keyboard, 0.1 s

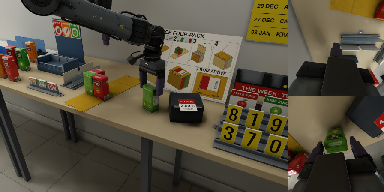R 32 362 759, 0 100 0, 66 0 -75, 84. L -205 277 1156, 0 100 1, -61 1 -79, 0. Base. Camera 458, 0 46 89, 100 -1 0

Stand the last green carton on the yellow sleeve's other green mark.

R> x23
